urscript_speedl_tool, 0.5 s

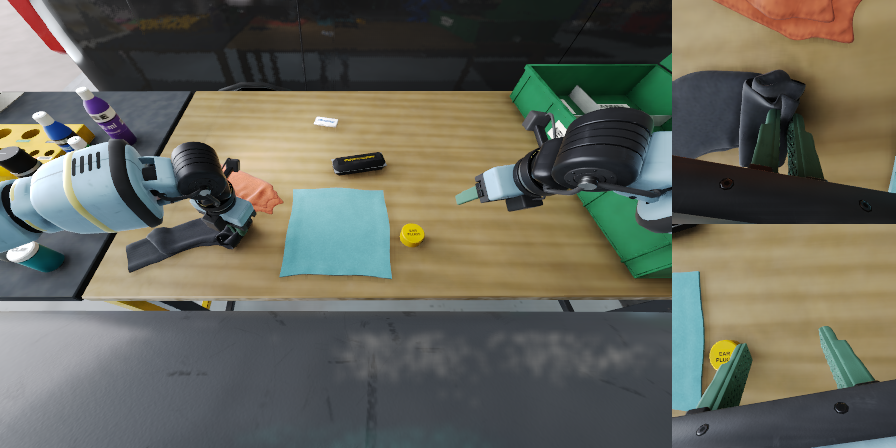R 288 378 304, -6 91 42, 98 -1 17, 65. L -231 492 295, -4 100 7, 93 7 -37, 9. Base. Head 0 58. Camera 518, 0 85 53, 100 0 0

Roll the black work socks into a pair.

speedl(in_tool([0.000, 0.000, 0.000, 0.00, 0.00, 0.00]), a=5) # right
rq_move(103) # right
speedl(in_tool([0.030, 0.078, -0.003, -0.04, 0.00, 0.06]), a=5) # left
rq_move(236) # left
set_base([0.000, 0.000, 0.000])
set_head([0.00, 0.00])
